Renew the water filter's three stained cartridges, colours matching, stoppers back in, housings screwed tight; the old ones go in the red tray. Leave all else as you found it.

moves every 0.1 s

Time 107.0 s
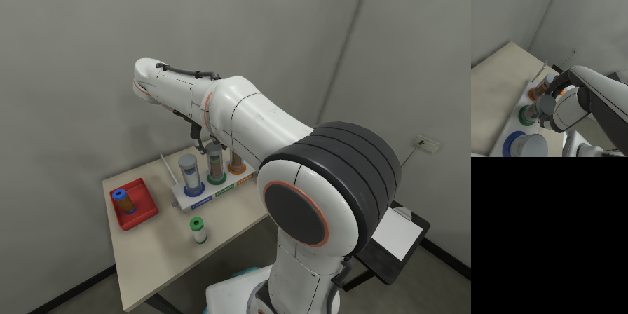C542 R477595377500600500587500549056t521527677i534604678m509605678r486557594l470555585e518529279

Rt500499500
Rt501513498i499492499m500492498r500500498l501501498
Rt502528494i499484497m499485495r500500496l501501496
Rt503539489i498479495m499479493r500500496
R501499499500499500500r500500496l501501496
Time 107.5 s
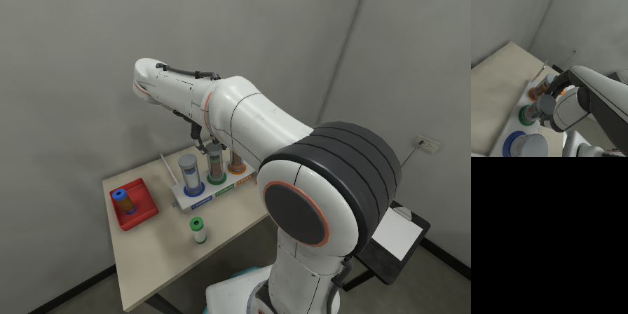C542 R477595377500600500587500549052t521530676i534603678m508604678r486557590l470556581e518529278

R501499499500489500500t503539489i498479495m500479494r500500496l501501496
R501499499500478501500r500500496
R501499499500469501500r500501496l500501497
R501499499500463500500i497479495r500501496l500501497
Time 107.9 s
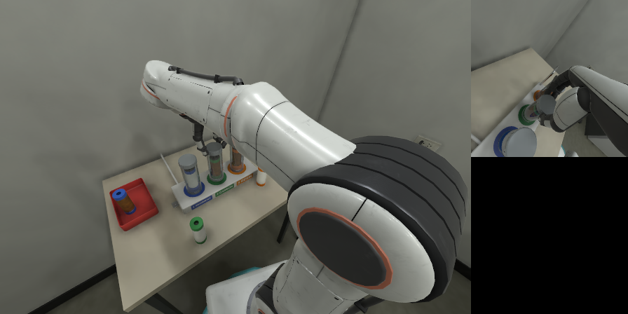C542 R477595377500600499564501577052t521530676i534602678m509603678r486558585l470558576e524528271

R501499499501461501500
R501498499501461501500r499501496l500501497
R501498499501461501500
R501498499501463501500
